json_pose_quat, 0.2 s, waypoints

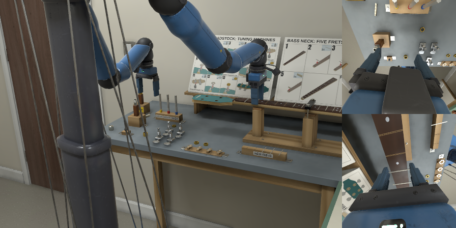R 669 -181 183, 1 0 -100, -99 -17 -1, 55. L 529 328 179, 0 0 -100, 0 -100 0, 94. Base. Camera -866 -1021 734, 71 62 -33, 64 -77 -6
{"right": {"position": [0.669, -0.181, 0.183], "rotation": [0.004, -0.764, 0.645, -0.004], "gripper": 0.055}, "left": {"position": [0.529, 0.328, 0.179], "rotation": [0.000, 1.000, 0.000, 0.001], "gripper": 0.094}, "base": [0.000, 0.000, 0.000]}

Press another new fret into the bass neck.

{"right": {"position": [0.668, -0.181, 0.169], "rotation": [0.001, -0.764, 0.645, -0.001], "gripper": 0.044}, "left": {"position": [0.531, 0.328, 0.178], "rotation": [0.000, 1.000, 0.000, 0.000]}}
